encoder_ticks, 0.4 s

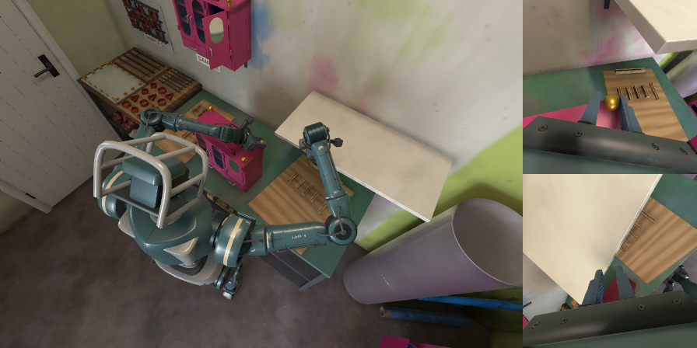R joints 119 66 -88 103 94 -96 -79, 473 -338 466, 42 0 -91, -82 -44 -37, 22. L joints 96 15 -95 96 57 -49 -126, 535 -115 330, 56 -53 -64, -69 -73 1, 31. Torso joints 496. Base. Camera -138 -344 1234, 48 16 -86, 36 -93 3
3405,2802,1052,3225,3114,956,1152,22,3146,2217,963,3146,2700,1494,617,31,496,0,0,2048

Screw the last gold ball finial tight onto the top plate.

3405,2803,1052,3225,3113,956,1151,22,3147,2232,964,3183,2685,1480,640,30,496,0,0,2048
